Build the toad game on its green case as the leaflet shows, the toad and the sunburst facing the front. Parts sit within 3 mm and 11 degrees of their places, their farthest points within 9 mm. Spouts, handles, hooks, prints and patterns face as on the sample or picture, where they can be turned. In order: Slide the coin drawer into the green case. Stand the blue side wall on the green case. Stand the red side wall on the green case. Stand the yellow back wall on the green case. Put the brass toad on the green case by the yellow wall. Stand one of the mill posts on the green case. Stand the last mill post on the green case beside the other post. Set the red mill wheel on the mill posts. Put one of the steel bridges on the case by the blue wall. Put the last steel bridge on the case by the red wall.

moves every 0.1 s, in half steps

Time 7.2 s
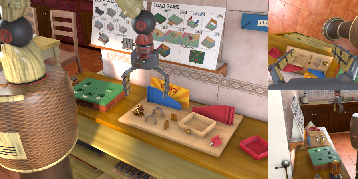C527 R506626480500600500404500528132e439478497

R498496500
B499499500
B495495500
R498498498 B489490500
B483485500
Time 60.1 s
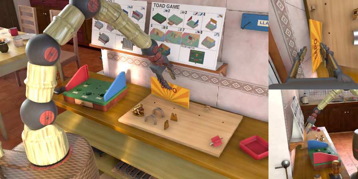C527 R540665590539584538439554442052e452544506

hold
hold
R496496498
R494496500
R494496500
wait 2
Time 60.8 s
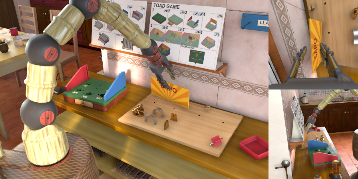C527 R539666590539584538439554442052e452544506

R506510506
R513526513
R515538517
R515534517
R509526511
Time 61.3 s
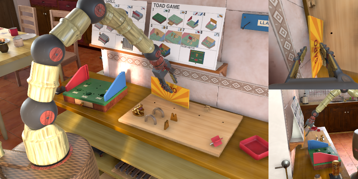C527 R543673594539584538439554442052e457549511

R506516506
R502504502
hold
hold
R487498487500500500460
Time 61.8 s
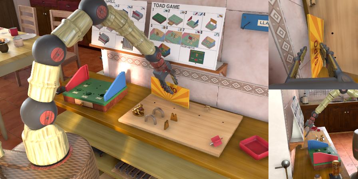C527 R543676595539584538439554442052e458551512

R475500475500500500460
R464502464500500500460
R462506462
R466512466
R475510477500500500460
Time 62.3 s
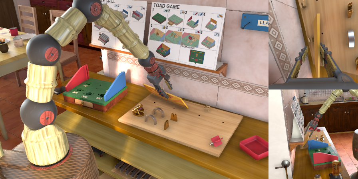C527 R535678587539584538439554442039e454547508

R487504487500500500460
R494500494500500500465
hold
hold
hold
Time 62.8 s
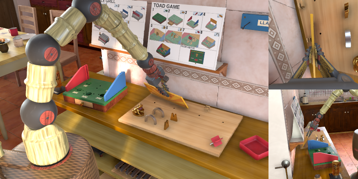C527 R534679586539584538439554442007e454547507

hold
hold
R500492498
hold
hold
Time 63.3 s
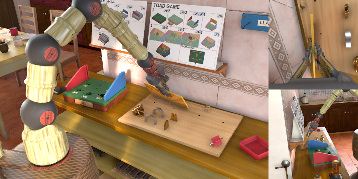C527 R534679586539584538439554442007e454547507

hold
R492486494
R487474489
R479450485
R469430484
R460410494
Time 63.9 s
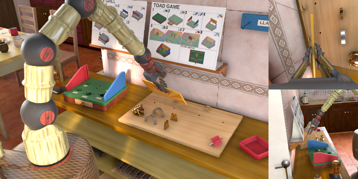C527 R531672584539584538440555442007e448541502

R456404508498500502500
R451402523494498504500
R446408531490496505500
R442414539488492507500
R436418543485492509500
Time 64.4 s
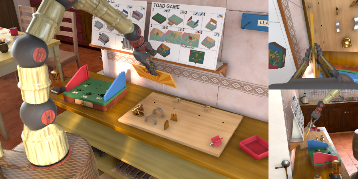C527 R517646589535587533440549437007e435532496

R429426548483492511500
R425436554483490511500
R421450560483490511500
R419458564483492511500
R414468566483492511500
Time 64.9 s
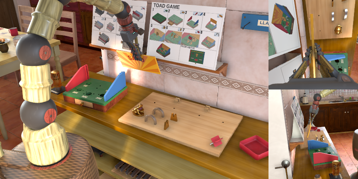C527 R497631604524595521441532426007e431531504

R412476566485490511500
R412484566485490513500
R412488566485490513500
R412494568485490513500
R412498568485490513500
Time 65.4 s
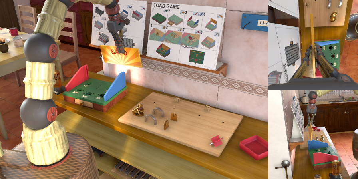C527 R474627622513599508445513417007e429538520

R412502568485492513500
R416506568487492511500
R423512562494494508500
R431518554498498506500
R448522539
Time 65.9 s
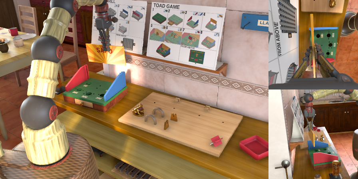C527 R454630639505600498449501414007e425551539

R467528524
R485524511
R496518500
R502508496
hold
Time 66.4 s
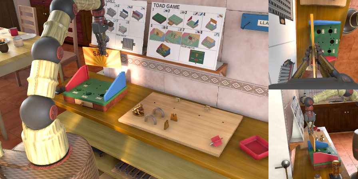C527 R447637644504600498449500414007e423554543

hold
hold
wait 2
R502496496
R504498494
hold
